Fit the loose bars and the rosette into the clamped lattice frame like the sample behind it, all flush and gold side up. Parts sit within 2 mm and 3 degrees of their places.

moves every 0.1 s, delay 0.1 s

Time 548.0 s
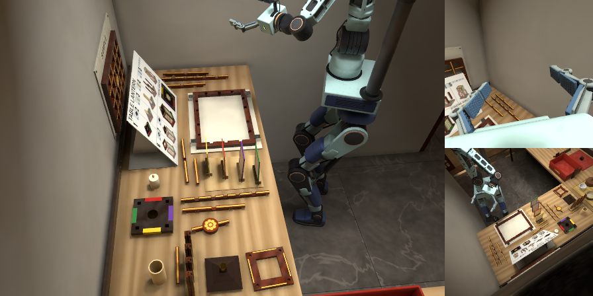C548 R513685596434514574567467566138e616623586

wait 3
Re502500496
R500501500
hold
hold
Re503500496
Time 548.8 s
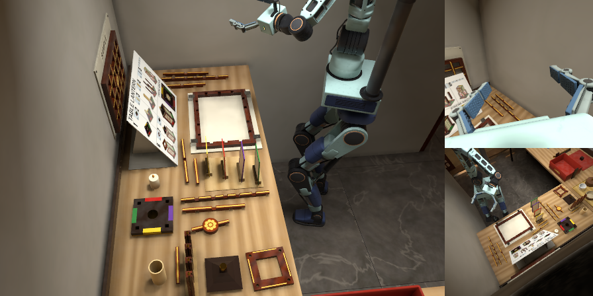C548 R513685596434514574567467566138e616623584

R500501500
hold
hold
hold
Re503500497
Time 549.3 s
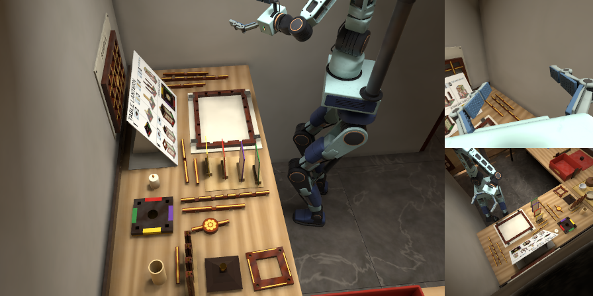C548 R513685596434513574567467566138e617623583

R499501500500500499460
R497503497500500499460
R493507490500500500460
R485513477500500500460
R500500499500500500460
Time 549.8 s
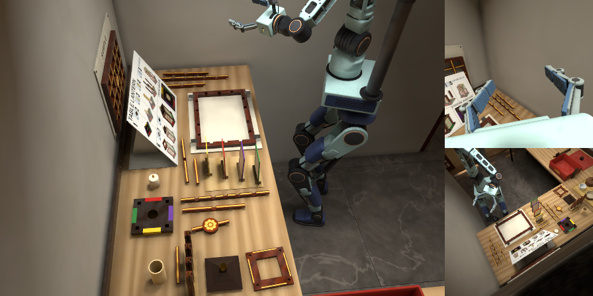C548 R512686595434514574567467566122e615623580

R508493512500500500460
R508495512499500500460
R499501499500500500460
R498501498501500500473
hold
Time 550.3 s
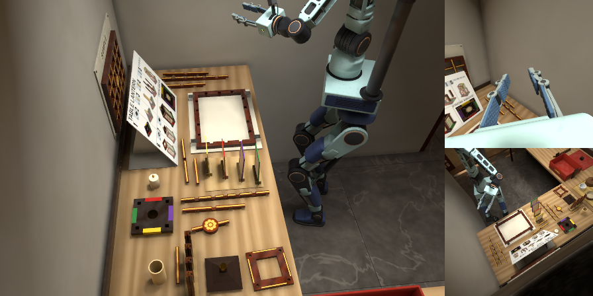C548 R511687594434514574567467566043e615623580

hold
R494502499
R485505498
R476512490
R470520477
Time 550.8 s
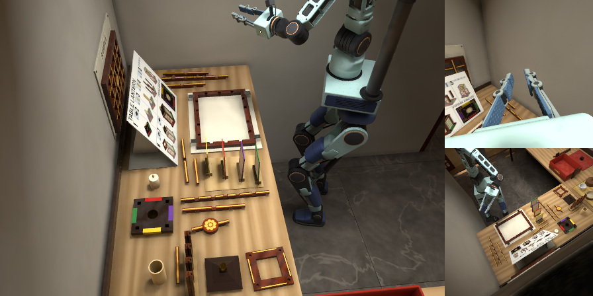C548 R508687594434513574567466566030e612624578

R470524465
R473526458
R479526452498498500500
R483526446497496499500
R487525444496494499500
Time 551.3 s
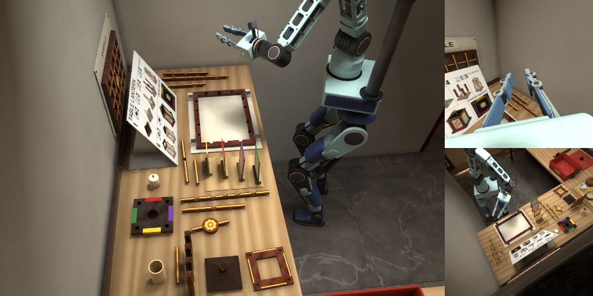C548 R494699577434514574568467566030e592632560

R490527441494492498500
R492526440493490497500
R494525440492489496500
R495524439491488495500
R496524438490486495500
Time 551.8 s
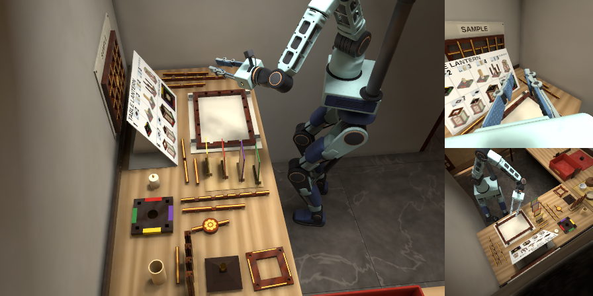C548 R488714541425525561555472579030e584640547

R498523439489485494500
R498522439489485493500
R498521441490485492500
R497521441490485491500
R496519443491485491500
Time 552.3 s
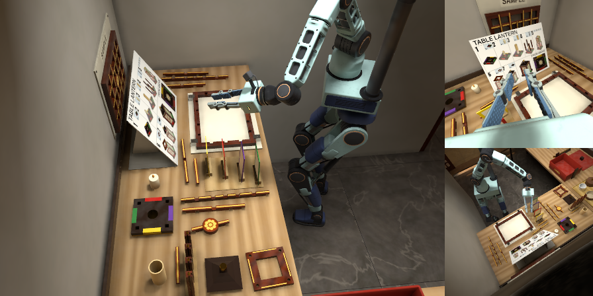C548 R486726511417541537532482593030e582644542

R495520442492485491500
R495520443493487492500
R494521443493488492500
R493520445494489492500
R493519446495490493500
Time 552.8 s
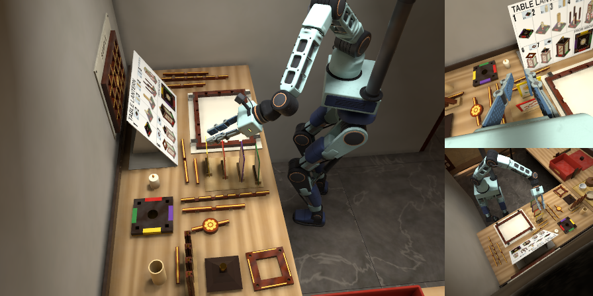C548 R484738475420560507504494600030e575652537

R494517454497491495500
R495514462498493496500
R496509473498496498500
R498506483498497499500
R499502492
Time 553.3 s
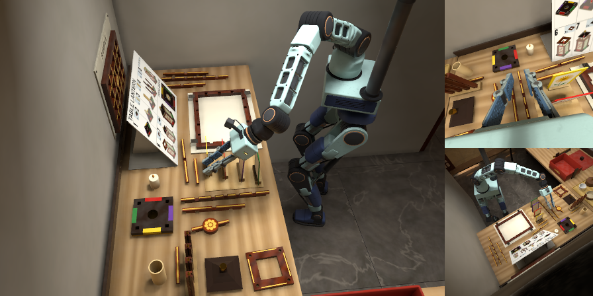C548 R481746453426567494491499600030e568666530

hold
hold
hold
R499502501500500500493
R498509500
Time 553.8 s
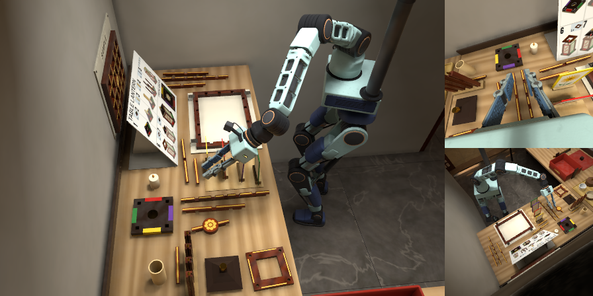C548 R481747450427567491489500599030e567667529

R497520499500500499500
R496536499
R495547499
R497547499
R499539500500500501500
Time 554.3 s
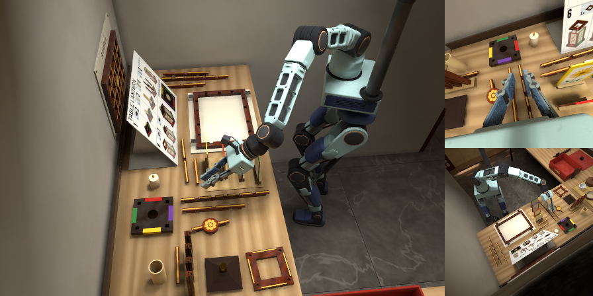C548 R478765449427568492489500599023e565676526

R500526501
R500515500
R500507500
hold
hold
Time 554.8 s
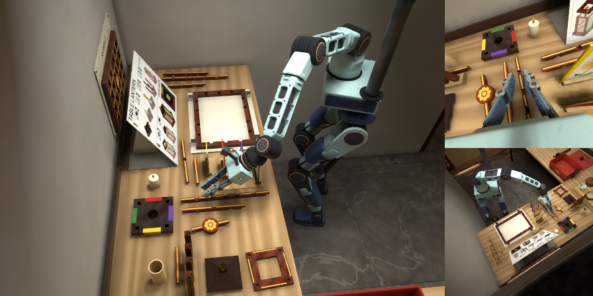C548 R478775449427568492489500599023e564683522

hold
R500505499
R501509499
R501510499
R500508499
R500508500
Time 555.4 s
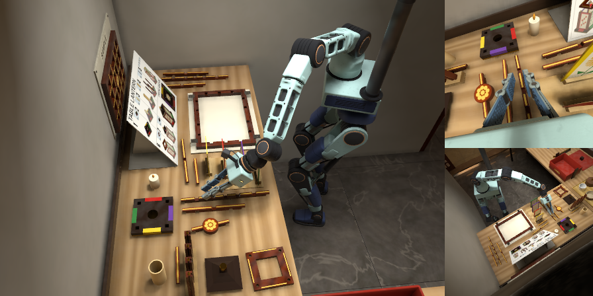C548 R478778449427568492489500599023e564685521

R500509500
R500509500
R500509500
R500508500
R500507500
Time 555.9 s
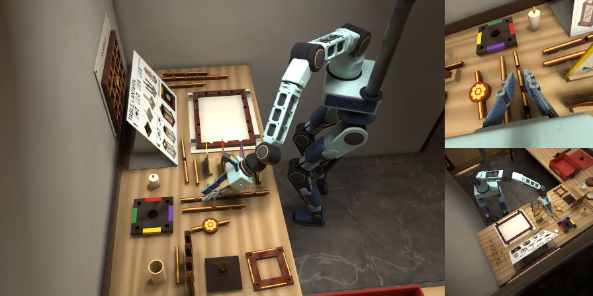C548 R478783449427568492489500599023e563689520

R500505500
Re503500498
hold
hold
hold
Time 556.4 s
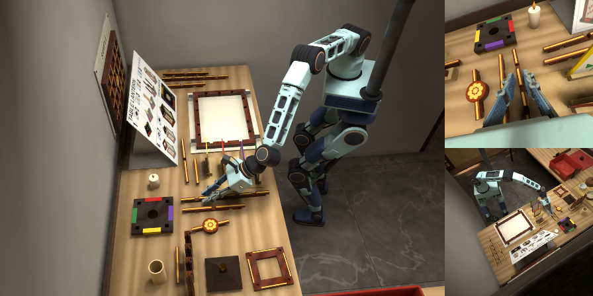C548 R478785449427567491489500599023e564690519

R500500500500500500477
hold
hold
hold
hold
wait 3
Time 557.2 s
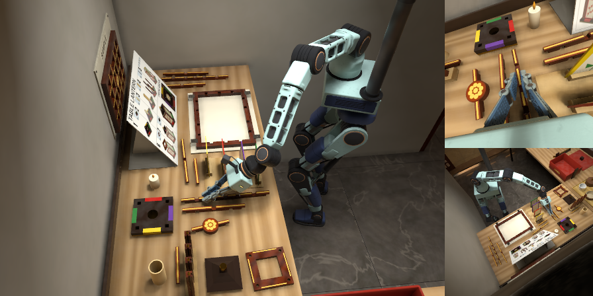C548 R478785449427568491489500599011e564690519

hold
hold
R500493500
R500482500
R500466500
R499454501
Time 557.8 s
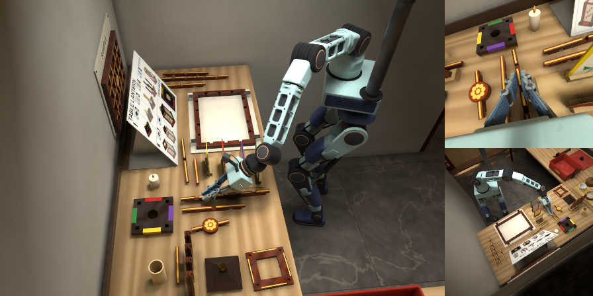C548 R478781449427567491488500599011e564687520

R498445502
R497443504
R495443508500497500500
R493446513500494501500
R493455523500489501500
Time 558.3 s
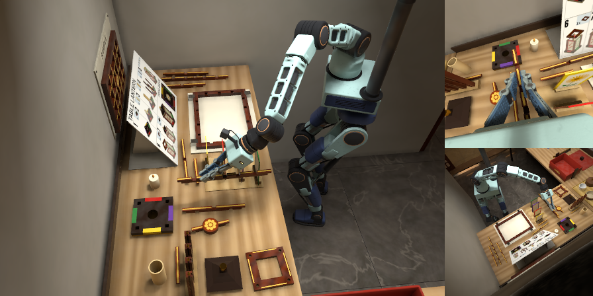C548 R477753451427567490487500599011e565670529

R495468531500483500500
R500480538499479501500e508457549
R506488543499478501500e513461548
R512494544499477500500e514467546
R515496543499477499500e513474542
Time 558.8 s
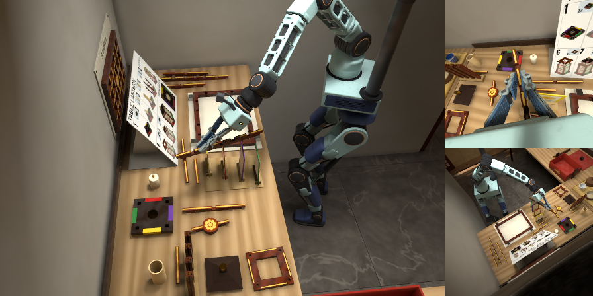C548 R476736469432565467456500590011e569647553

R516498538500480499500e506483541
R515501533500482500500e495493547
R515502533499481500500e492498551
R517502538499479499500e497498548
R521504543499477499500e502497538
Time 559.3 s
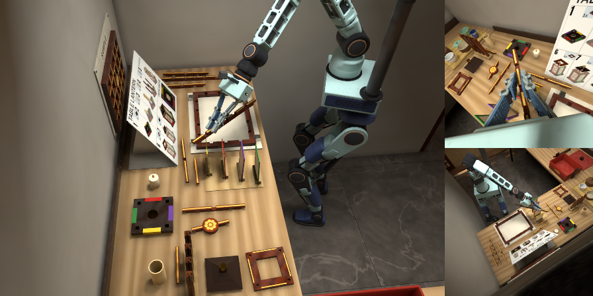C548 R484735490449565443425499566011e572638578

R520505543499477499500e502499529
R519507544500476500500e499502525
R519512546500477500500e495506522
R519516546500478499500e491510522
R518520545501478499500
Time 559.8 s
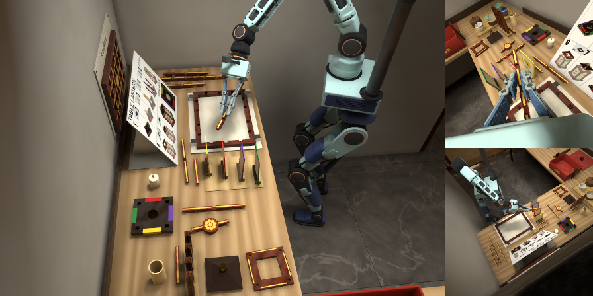C548 R496739514478566428404499528011e572638595

R516527543501480500500
R515536540501483500500
R512542534500486500500
R509546525500491500500
R505546516
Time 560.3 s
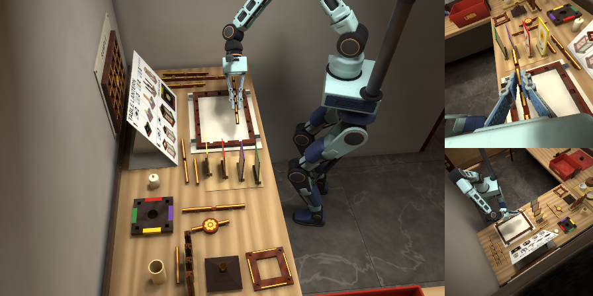C548 R505756537505567426400500494011e563649607

R503539508
R502530503
R500520501
R500511500
R500504500
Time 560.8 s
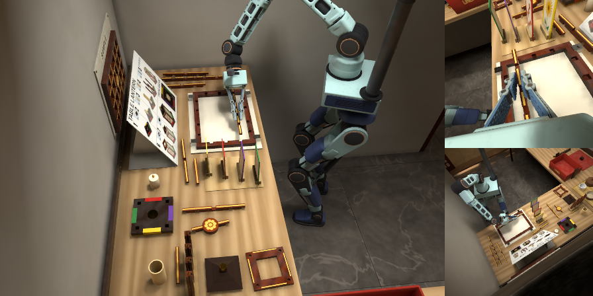C548 R507775542507567426400500491011e554660612

hold
hold
R499507500501499500500
R499513500501498501500
R499512500
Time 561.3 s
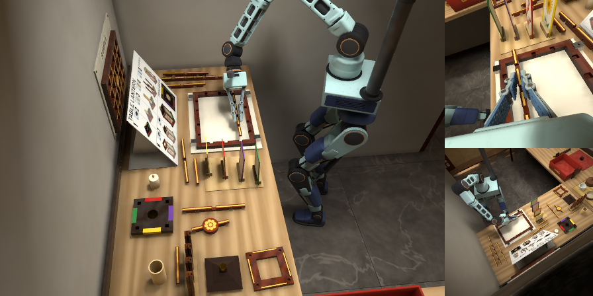C548 R507777542507568427400500490011e553662612

R500507500
R500507501
R500508501
R500508501
R500507501
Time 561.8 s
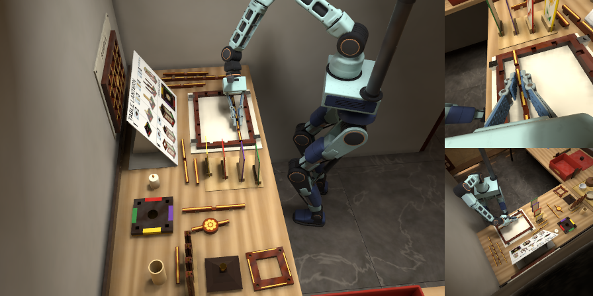C548 R507782542508568427401499489011e550665612

R499505500
R499502499
R499502501
R499503503
R499506503
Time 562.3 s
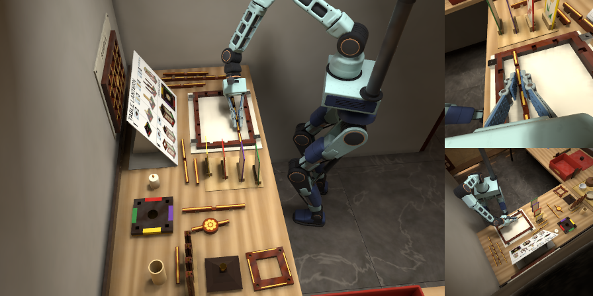C548 R507784542508568427401499489011e550667613

R499508502
R499509501
hold
R499508501
R499506501
hold
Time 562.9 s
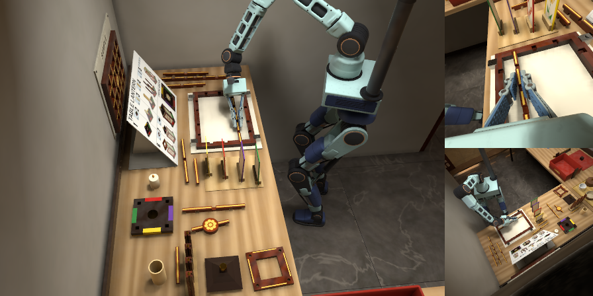C548 R507785542508567426401499489011e549668614

hold
R499500501499501500500
R499495501497500500500
R499493501495500499500
R499494501495501499500
R500499501
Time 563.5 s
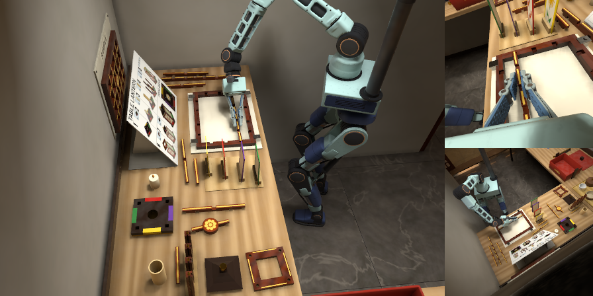C548 R507783542508565424401499488011e550668616

R501502501498500500500
R500505501499500500500
R500506501
R500505499
R500503499
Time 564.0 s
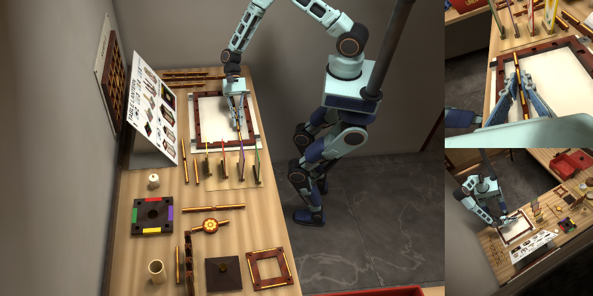C548 R507784542509562422401499489011e549671617

R500502501
R499502504
R499503503
R500506502
R500507501
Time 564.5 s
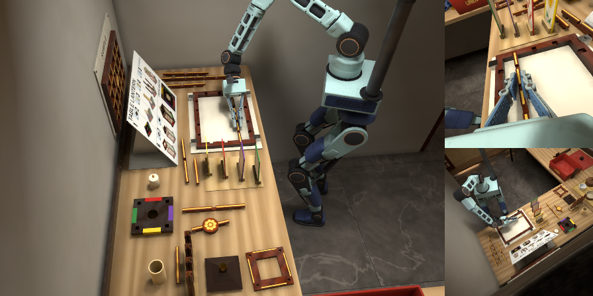C548 R507785542509561421401499489011e549672618

hold
R499504501
R499503501
R499502501
hold
hold
R500500500500500500500
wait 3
R500500500500500500519
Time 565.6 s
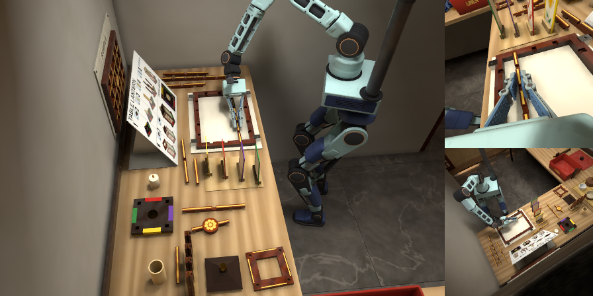C548 R507785542509561421401499489011e548672618

hold
hold
hold
hold
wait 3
R498500511502500500500
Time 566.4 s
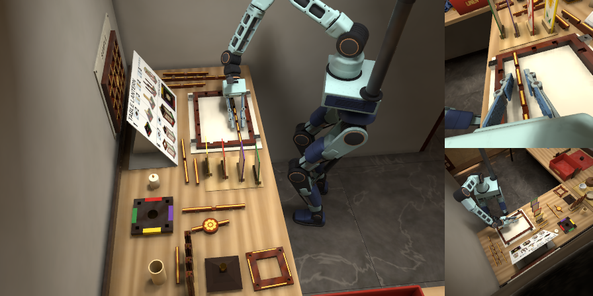C548 R507785542509561421401499489030e548672618

R497499523503500500500
R496498534504500501500
R495498541504500501500
R494498545504500500500
R494498545504500500500
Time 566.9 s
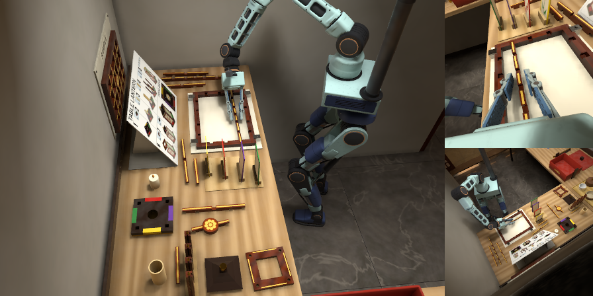C548 R505785556508565424401499489030e551669620

R495499542504500500500
R496501536504500500500
R497502526503500500500
R498501516
R500501507501500500500
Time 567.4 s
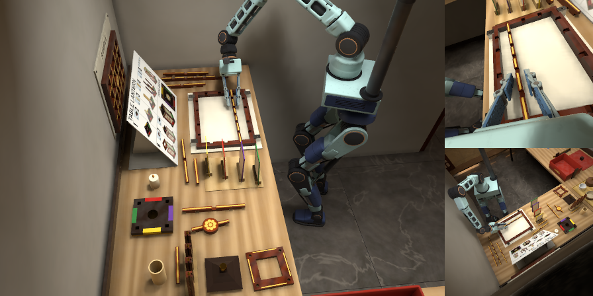C548 R503784576507570429401500489030e554668624

hold
hold
R499500500
R499500500500500500470
R500500500
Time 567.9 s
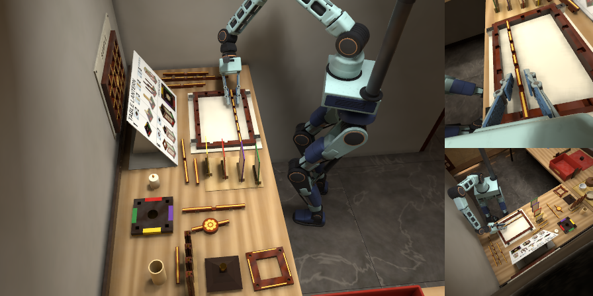C548 R503784579507571430401500489030e554668624

hold
hold
hold
hold
hold
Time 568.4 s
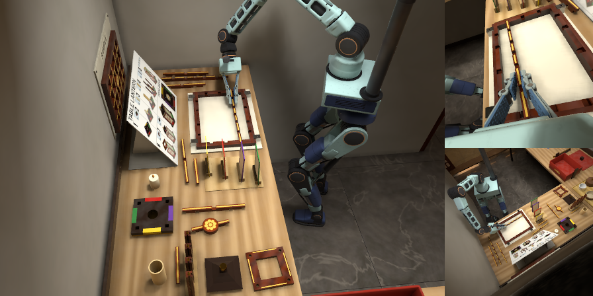C548 R503784579508571430401500489012e554668624

hold
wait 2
R501500500
R501499500
R501500500500501500500
R501500500
